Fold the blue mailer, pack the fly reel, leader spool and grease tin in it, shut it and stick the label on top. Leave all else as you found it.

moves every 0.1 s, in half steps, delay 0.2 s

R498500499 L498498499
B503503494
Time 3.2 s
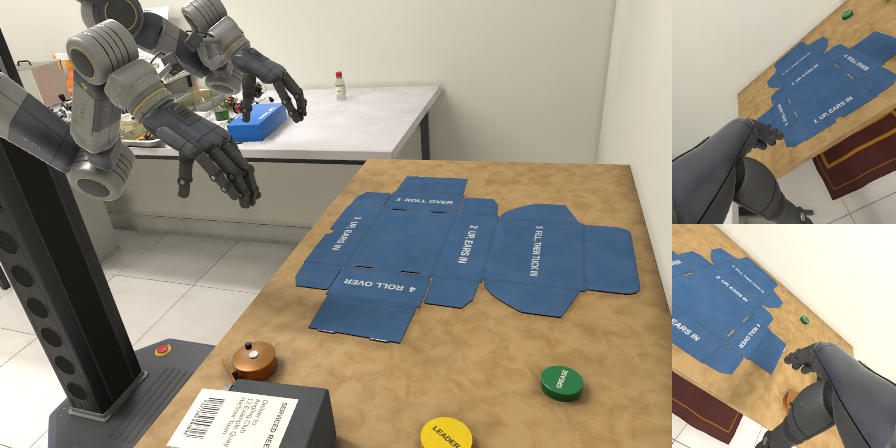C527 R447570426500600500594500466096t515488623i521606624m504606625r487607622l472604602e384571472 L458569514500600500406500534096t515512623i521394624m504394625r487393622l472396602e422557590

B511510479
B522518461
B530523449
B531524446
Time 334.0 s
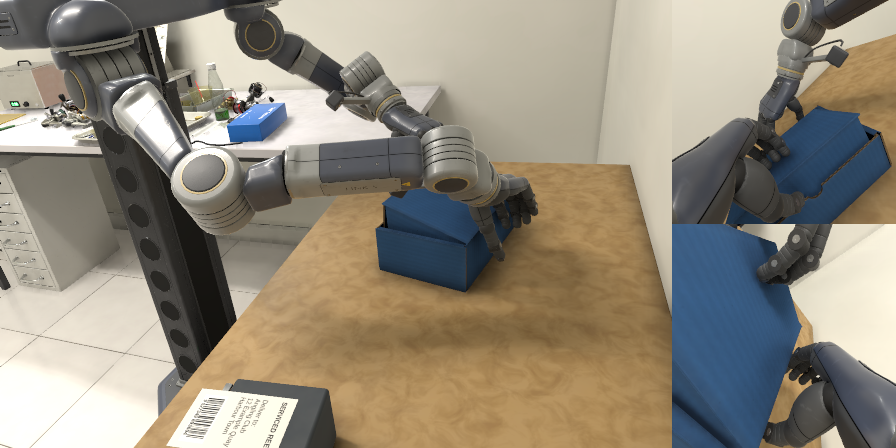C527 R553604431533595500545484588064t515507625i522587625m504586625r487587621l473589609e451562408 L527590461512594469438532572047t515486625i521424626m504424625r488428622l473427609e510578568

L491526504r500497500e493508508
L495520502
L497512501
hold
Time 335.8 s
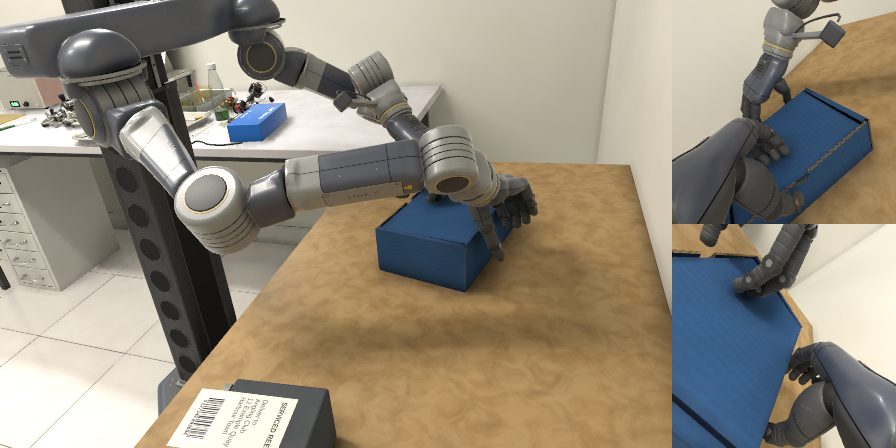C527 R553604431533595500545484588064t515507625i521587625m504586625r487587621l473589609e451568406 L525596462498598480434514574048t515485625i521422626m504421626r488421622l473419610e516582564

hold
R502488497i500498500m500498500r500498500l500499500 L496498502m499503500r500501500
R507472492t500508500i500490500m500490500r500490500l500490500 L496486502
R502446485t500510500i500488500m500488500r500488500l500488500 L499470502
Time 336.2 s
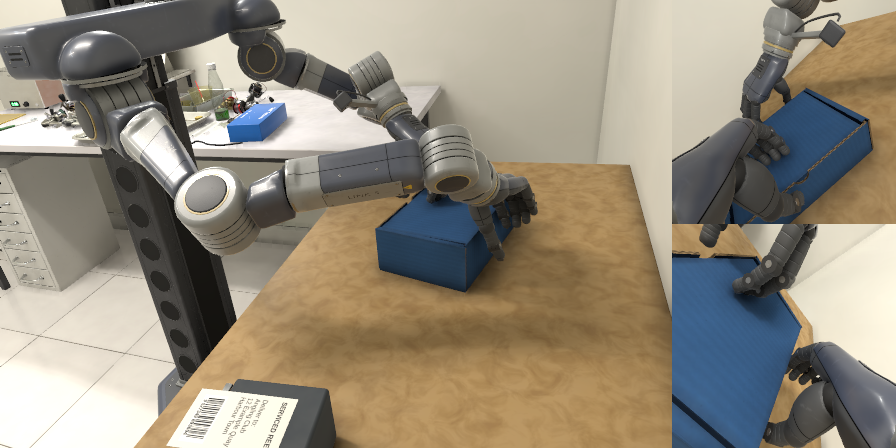C527 R553604431533595500545484588064t515507625i521587625m504586625r487587621l473589609e451568406 L525596462498598480434514574048t515485625i521422626m504421626r488421622l473419610e516582563

R493426480t500510500i500489500m500493500r500490500l500490500 L501458503m500499500
R486430472502504497500t500508500i500495500m500495500l500496500 L500456504m501498500
R482448467503508495500t500503500i500497500l500498500 L500458504
R472466461507512492500t500499500m500499500r500499500 L501462503
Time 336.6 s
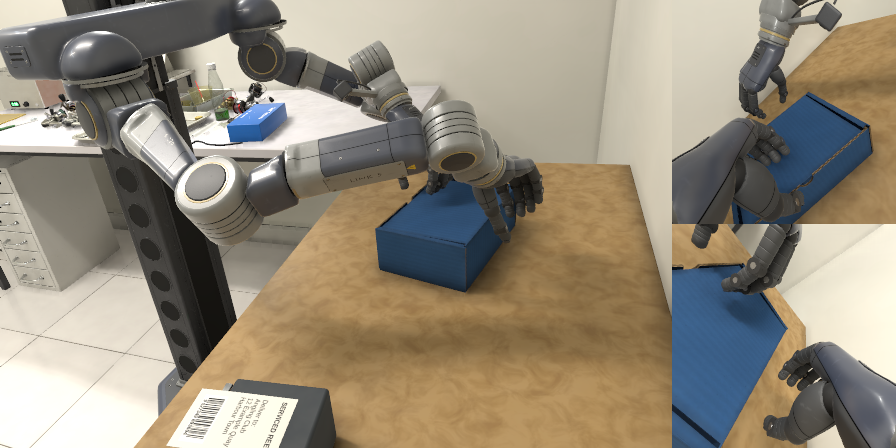C527 R554594427533595500545484588044t515516625i521575625m504575626r487575621l473577609e453563405 L525591462497598481434512574047t515485625i521422626m503424626r488422622l473419610e518579562

R459474459510518487500t500505499i500497500m500498500e438524463 L502472504501502498500
R443482454512522486500t500502500i501500500m500499500e417536460 L502482504504512498500
R428482452512522486500t500502500e409542467 L504488505507522495500e509480508
R417484451512522486500i500501500e399548475 L506490506508526493500e508478509
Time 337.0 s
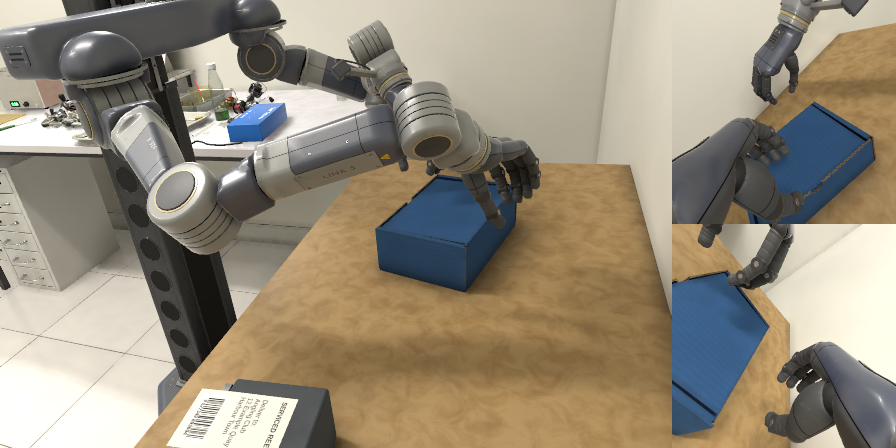C527 R548585419539592501552477582038t515519625i521572625m504573626r487573621l473576609e444564398 L525583463497598481434512574048t515485625i521422626m504422626r488422622l473419610e521575560

R408486448513522485500e392552487 L507492508508528493500
R399488447513522485500e390556500 L509492508507530495500
R393488446512522486500e389558513 L511494509510530494500
R386490445512524486500e392558529 L513494510510530494500
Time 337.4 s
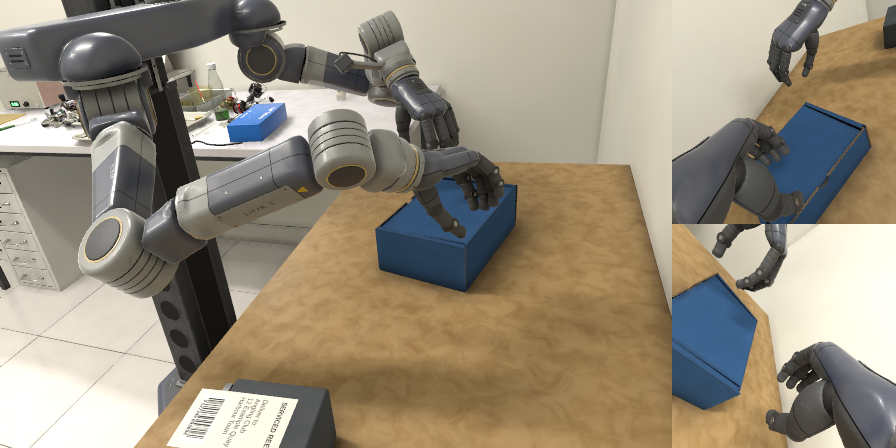C527 R531581408549587502562463570036t515521625i521572625m504572626r487573621l473575609e421575393 L527581464498599487450510586048t515485625i521422626m504422626r488422622l473419610e523570562

R385492444513524485500e398556541 L513492510508530493500
R386496445515522486500e409554552 L516494512508530493500
R391498445514522487500e424550558 L518496513510530494500
R399500447512524486500e438546561 L520496514510530494500
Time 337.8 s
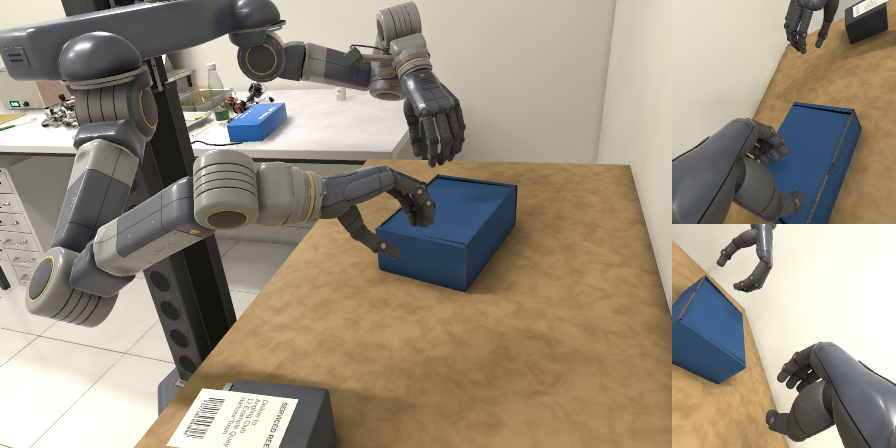C527 R507579396560580500568450554036t515521625i521572625m504572626r487573621l473575609e397588399 L530580466500600495471505596048t515485625i521422626m504422626r488422622l473419610e524567563

R405504449512522486500e451542562 L522496515508530493500
R409506449512522486500e464538560 L524496514508530493500
R411512450512522486500e474534559 L524496514508530493500
R413516451512522486500e492538560 L526496515510530494500
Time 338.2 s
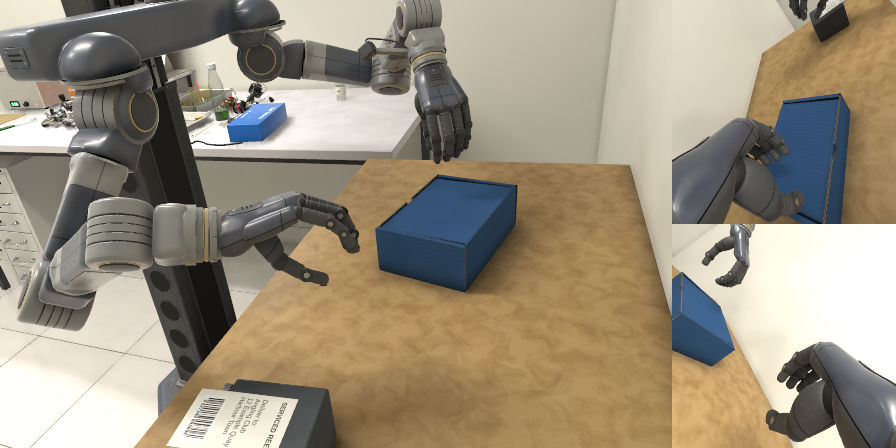C527 R485579384568573497569437536036t515521625i521572625m504572626r487573621l473575609e382598412 L534579469504600502493499600048t515485625i521422626m504422626r488422622l473419610e525564562

R416520450512522486500e518542558 L527496517510528494500
R419526452512522486500e537540553 L527498517508528493500
R420530455511520488500e543534542 L527500517508528493500
R422534456511520488500e542526531 L529498518508526493500
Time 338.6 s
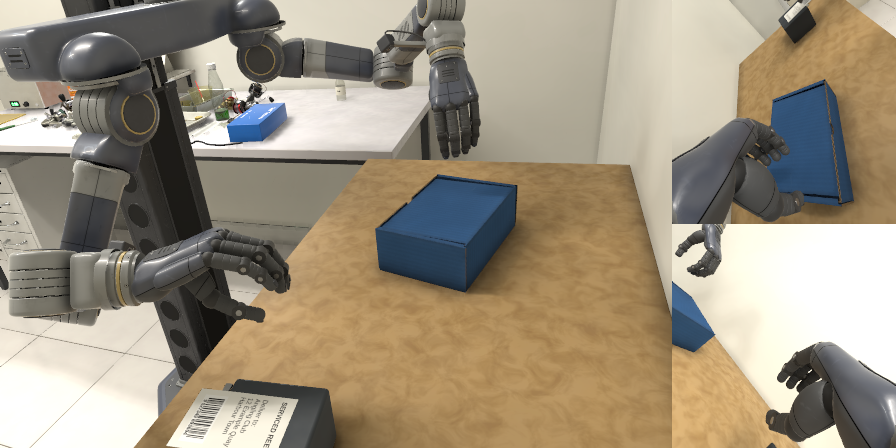C527 R466582372575565491566427518036t515521625i521572625m504572626r487573621l473575609e381607426 L540578472510599507516491598048t515485625i521422626m504422626r488422622l473419610e526560560

R423536457511520488500e530516524 L530498517508526493500
R427536459511518488500e513508517 L530498517508526493500
R429536460510518490500e513506510 L529500518508524493500
R432536462510518490500 L527500517507524495500
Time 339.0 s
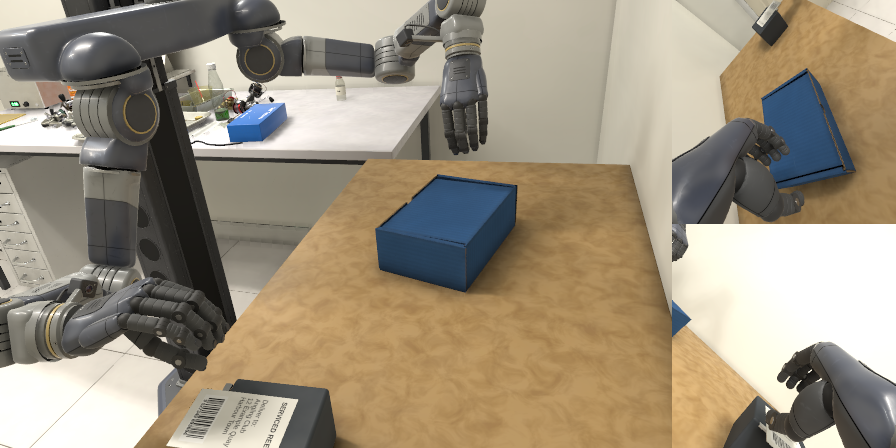C527 R449589362579559484560420501036t515521625i521572625m504572626r487573621l473575609e389613434 L547578476516598511535484592048t515485625i521422626m504422626r488422622l473419610e527556558

R441534467509516492500 L525498517506522497500
R462520481506510494500 L516498512504512498500
R487506495501504498500
hold
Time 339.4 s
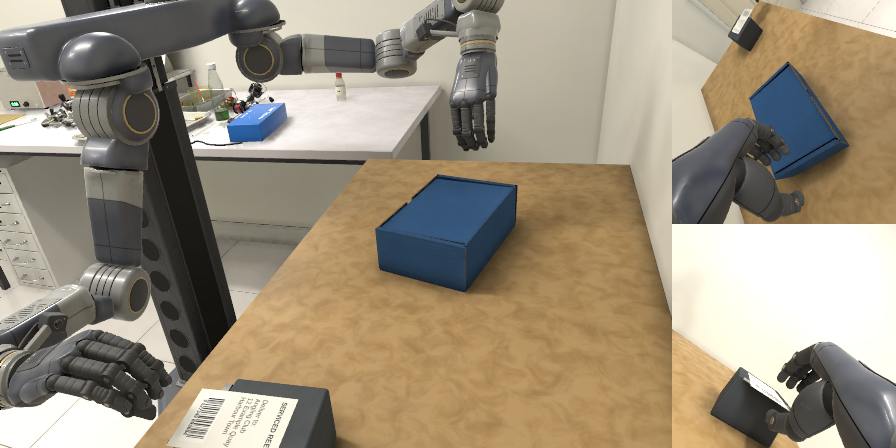C527 R435597353582554478552416487036t515521625i521572625m504572626r487573621l473575609e390614436 L554578479522597513550478584048t515485625i521422626m504422626r488422622l473419610e527553555

R501498503
hold
hold
hold
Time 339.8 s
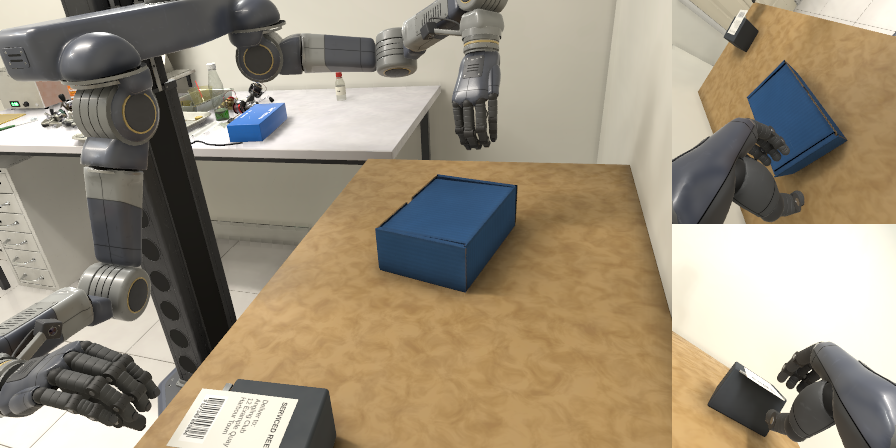C527 R433598352582553477551415486036t515521625i521572625m504572626r487573621l473575609e390614436 L554578480523597513551477583048t515485625i521422626m504422626r488422622l473419610e527552555

R501498503
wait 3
R517500498
R535504495
R545506493
R547504494
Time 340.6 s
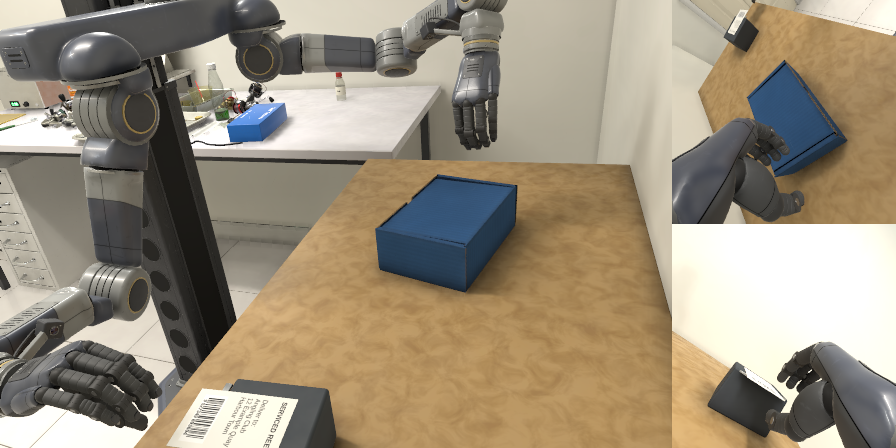C527 R435598352582553477551415486036t515521625i521572625m504572626r487573621l473575609e391614436 L554578479523596513551477583048t515485625i521422626m504422626r488422622l473419610e527552555

R545504493
R540504495
R523502497
hold
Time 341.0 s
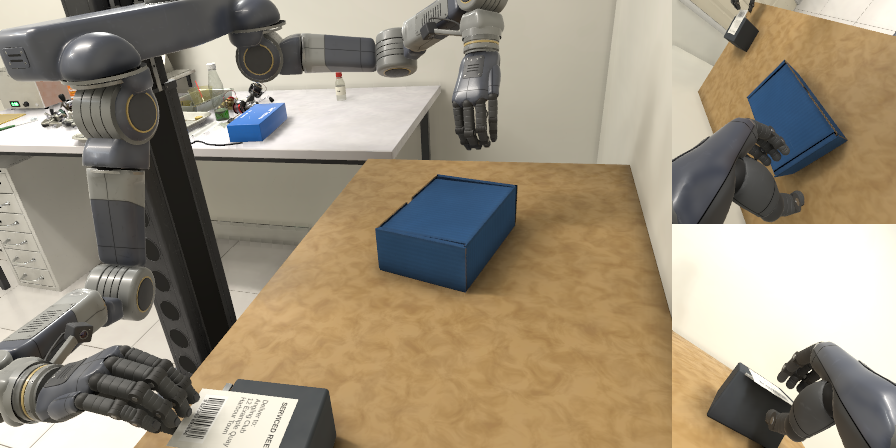C527 R445599350582553477551415486036t515521625i521572625m504572626r487573621l473575609e393614435 L554578479523597513551477583048t515485625i521422626m504422626r488422622l473419610e527552555

R499498502
hold
Rt500505500i500496500m500495500r500496500l500497500
Rt500506500i500495500m500494500r500495500l500496500
Rt500506500i500495500m500494500r500495500l500496500
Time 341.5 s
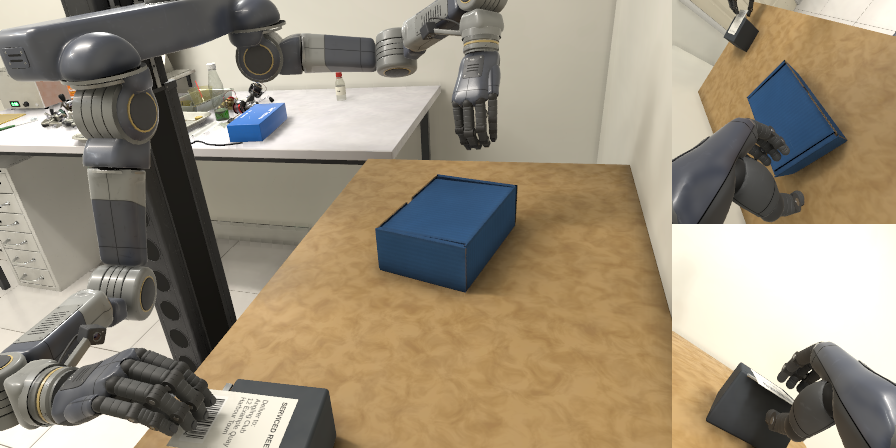C527 R448600349582553477551415486036t515521625i521572625m504572626r487573621l473575609e394614435 L554578479523596513551477583048t515485625i521422626m504422626r488422622l473419610e527552555

Rt500506500i500495500m500494500r500495500l500496500
Rt500505500i500495500m500494500r500495500l500495500
Rt500505500i500495500m500494500r500495500l500495500
Rt500505500i500494500m500494500r500495500l500495500
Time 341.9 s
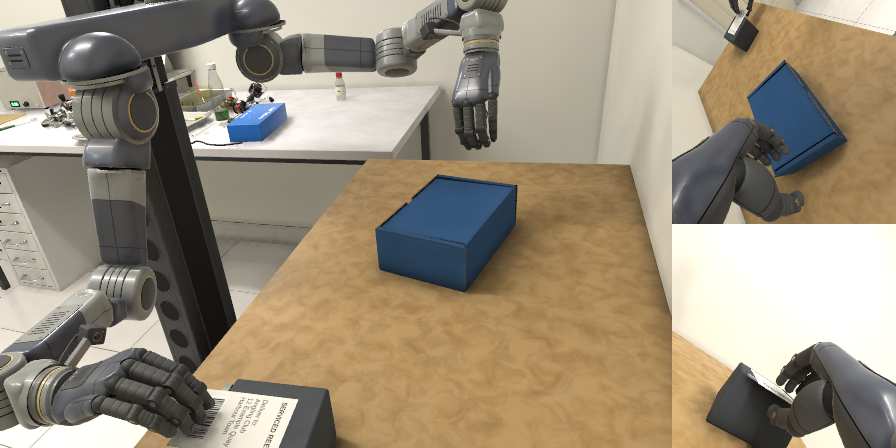C527 R448600350582553477551415486022t515528625i521566625m504565626r487567621l473571609e394614435 L554578479523597513551477583048t515485625i521422626m504422626r488422622l473419610e527552555

Rt499505500i500495500m500494500r500495500l500495500
Rt499506500i500494500m500494500r500495500l500495500
Rt500506500i500494500m500498500r500495500l500495500
Rt500506500i500494500m500499499r500495500l500495500
